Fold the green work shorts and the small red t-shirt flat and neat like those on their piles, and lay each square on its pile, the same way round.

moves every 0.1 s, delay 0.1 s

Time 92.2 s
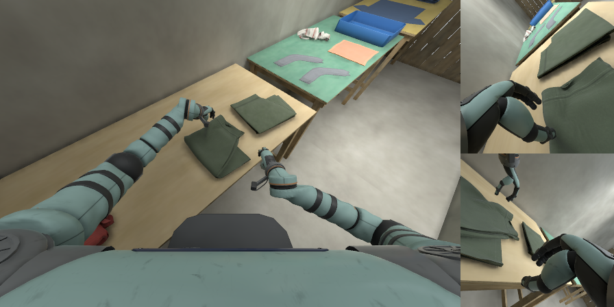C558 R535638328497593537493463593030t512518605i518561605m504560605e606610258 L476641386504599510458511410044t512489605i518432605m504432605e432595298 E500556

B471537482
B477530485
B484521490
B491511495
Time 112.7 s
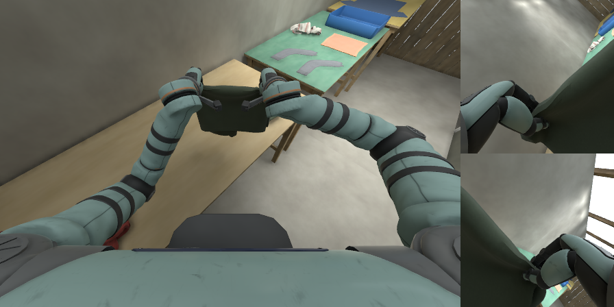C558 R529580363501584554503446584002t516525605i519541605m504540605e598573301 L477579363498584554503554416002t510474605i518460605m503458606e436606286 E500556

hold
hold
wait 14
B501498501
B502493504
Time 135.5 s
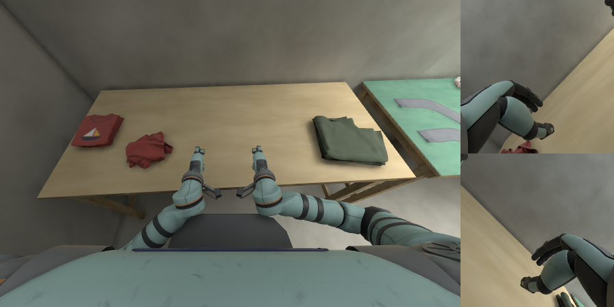C558 R526628324501582557502443582032t513517605i518562606m504562605e603610264 L475628323497582557504557418032t513483605i518438605m504438605e427622231 E500556

B493567507
B493565507
B493562507
B494560507
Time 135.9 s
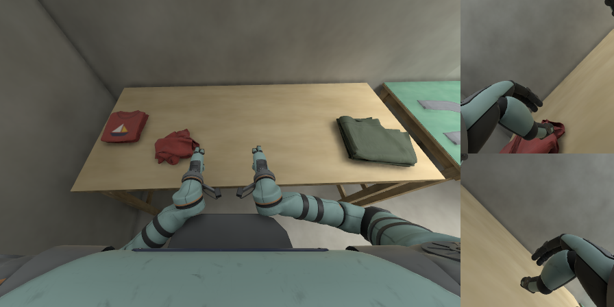C558 R526628324501582557502443582032t513517605i518562606m504562605e602610263 L475629323497582557504557418032t513483605i518438605m504438605e427622231 E500556

B494557506
B494553506
B495550505
B495546505
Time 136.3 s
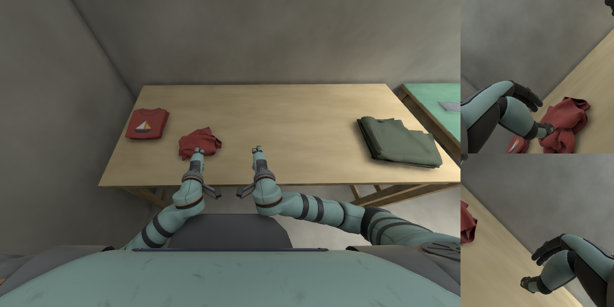C558 R526628324501582557502443582032t513517605i518562606m504562605e602610263 L475629323497582557504557418032t513483605i518438605m504438605e426622231 E500556

B496542505
B496537504
B497533503
B497528503
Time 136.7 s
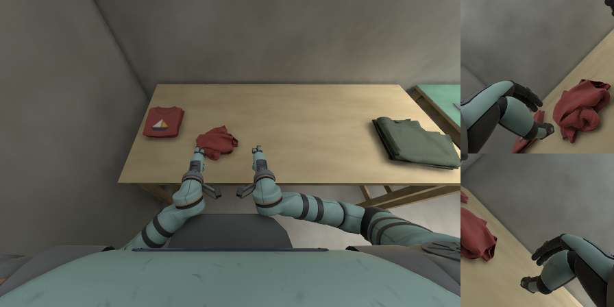C558 R526628324501582557502443582032t513517605i518562606m504562605e601610263 L475629323497582557504557418032t513483605i518438605m504438605e425622230 E500556

B498523503
B498518502
B498514501
B499508501
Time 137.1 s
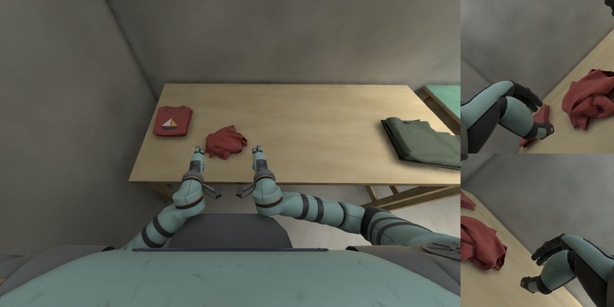C558 R526628324501582557502443582032t513517605i518562606m504562605e600610263 L475629323497582557504557418032t513483605i518438605m504438605e424622230 E500556

hold
hold
hold
hold
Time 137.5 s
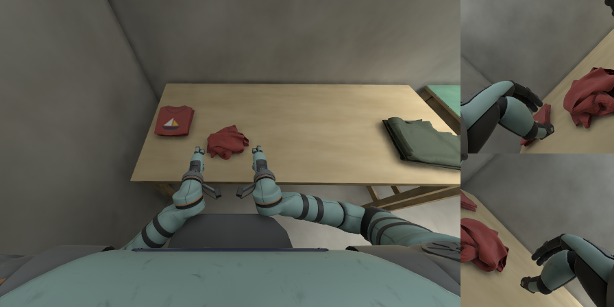C558 R526628324501582557502443582032t513517605i518562606m504562605e598610263 L475629323497582557504557418032t513483605i518438605m504438605e423622230 E500556

hold
R499500507497500500500t500504500i500496500m500497500 L496498503499502500500t500503500i500497500m500497500
R499500517494500500500t500505499i500496499m500498499 L493496506498504500500t500508500i500492500m500492500
R497500526490499500500t501514497i500491498m500495499 L490494509497505500500t500514500i500487500m500487500
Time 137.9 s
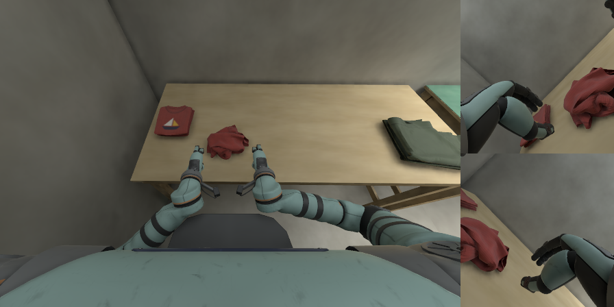C558 R526629327501584555502445584029t513518605i518560606m504560605e598610264 L474628324498583556503556418035t513484605i518437605m504436605e422622231 E500556

R495501532487499500500t500502500i500498500m500499500e491492526 L487491512496507500500
R493501536486500500500t501508498i500494499m500497499e487490530 L485490514496508501500
R492502538485500500500t499495502i500503501m500500501e484489531 L484489515496509501500
R490505538486499500500t499496501e482488531 L484489515495509500500
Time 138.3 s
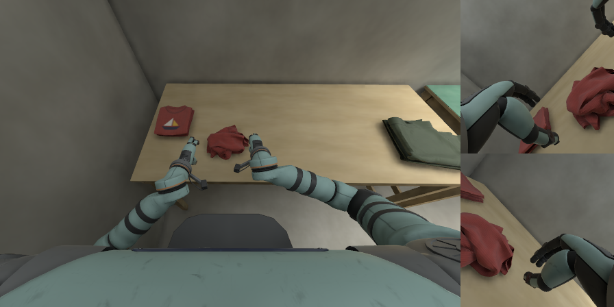C558 R524629341501593537501463593016t513527603i518554605m504557605e594607275 L468624329503586551493551415059t513497605i518425605m504425605e413619238 E500556

R489508537487499500500e480487530 L484489515495509500500
R488512535488500500500e478487527 L485489513495509501500
R487515531490500501500t500499500e477488523 L487490512496508501500
R488514524492500501500 L490492510497506500500
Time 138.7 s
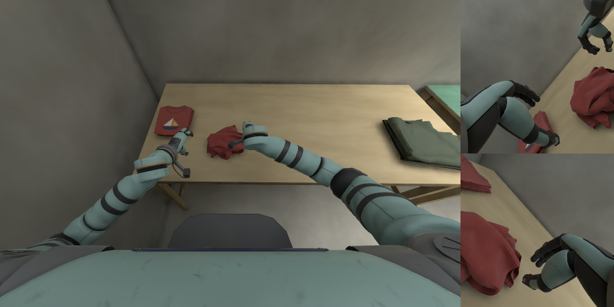C558 R518634357501598518501482598024t512522604i518558605m504558606e585601288 L462619336509589544480545413060t513497605i518425605m504425605e400611248 E500556

R491511517495500500500 L492494506498504500500
R496507509498500500500 L496497502499502500500
hold
R500500499
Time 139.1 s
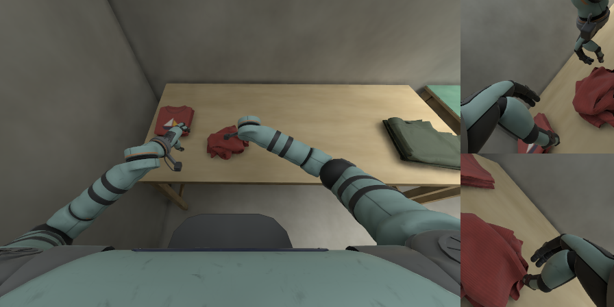C558 R515638363500599511501489599024t512521604i518558605m504558606e578598293 L459617338511591541476542413060t513497605i518425605m504425605e394605252 E500556

R500500499500500500500
R500500499
R501499499t500497500i500502500m500502500 Lt500498500i500503500m500503500
R505497498501499500500t500492500i500508500m500508500 L502502501499503500500t500493500i500509500m500508500
R508493497502497500500t500487500i500513500m500513500 L505504502498506501500t500489500i500512500m500512500
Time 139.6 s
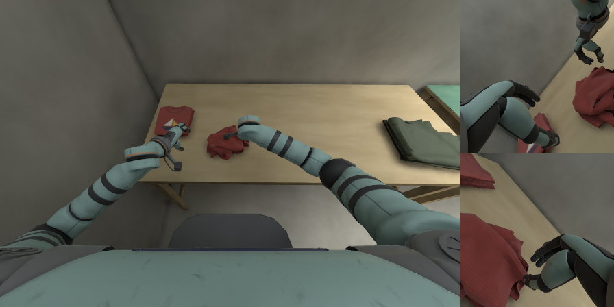C558 R515638363500599511501489599025t512521604i518558605m504558606e578598294 L459617338511591541476542413059t513497605i518425605m504425605e394605252 E500556

R513489497502496500500t500484500i500515500m500515499 L507505502497509502500t500489500i500505500m500505500
R517487497503495500500 L508507504497512503500t500496500i500505500m500505500
R519485497504494500500 L509509504496514503500t500497500m500503500
R520485496504494501500 L510509504496515503500t500500499i500501500m500501500
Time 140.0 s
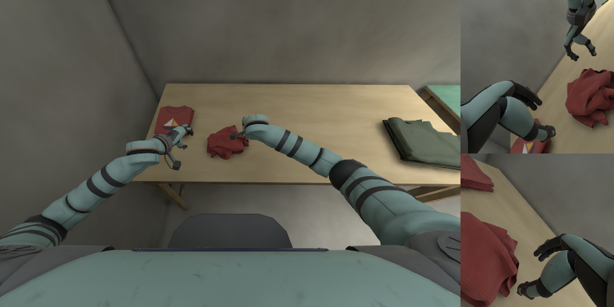C558 R521634362499599514495486599056t512506605i518574606m504574605e585597292 L462620340514592536463538415039t513487605i518435605m504434605e391600258 E500556

R521485495503494501500e529489494 L510509505496516503500t500492499i500505500m500502500
R522486494503494500500e529487493 L509510505496516503500t500498500i500501500m500501500
R522488494504494500500e528489490 L509511504496515503500t500495500i500504500m500502500
R523489494504494501500 L509511503495515503500t499502500i500498500m499500500
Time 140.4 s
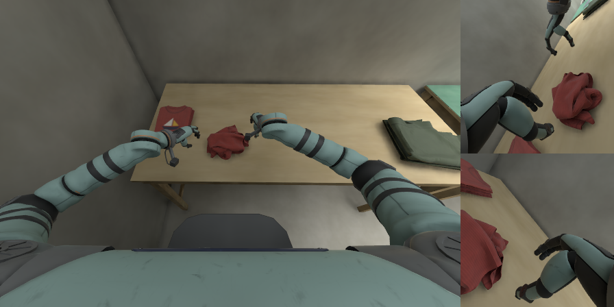C558 R530627361497598520486480597060t512503604i518575606m504576605e597593289 L466624342516595526442531425031t513482604i518439605m504437605e388591267 E500556

R523490494504494502500 L509511504495515503500m500499500
R523490493505494502500 L509511504496515503500m500499500
R523490492505495502500 L508512503496515503500t500501500
R523490492505495502500 L508512503496516503500
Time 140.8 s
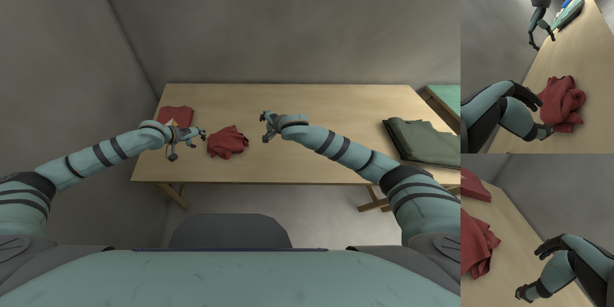C558 R540622358493596526477473594060t512503604i518575606m504576605e610588283 L470630344516597516424523438034t512484604i518438605m503437605e388583278 E500556

R523490492505495502500 L508512503497516504500
R524491491504494501500 L508512502498515504500
R524492490504494501500 L509513502498515504500
R524492490505495502500 L508514502499516505500
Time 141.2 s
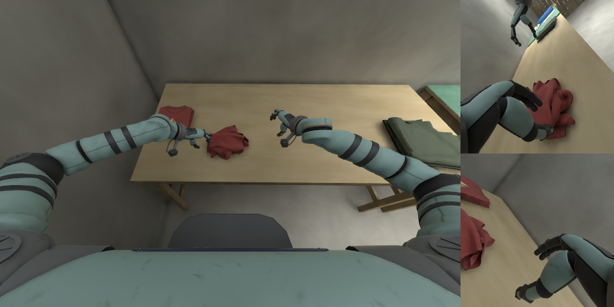C558 R550617355488594532470466589060t512503604i518575606m504576605e620581274 L474635345514599507411516457034t513484604i518437605m503437605e393579286 E500556

R524492489505495502500 L508514501499516505500
R524493489505494502500 L508515501499515504500
R524494489505494502500 L507516501499515504500
R524495488504495502500 L507516501499515505500
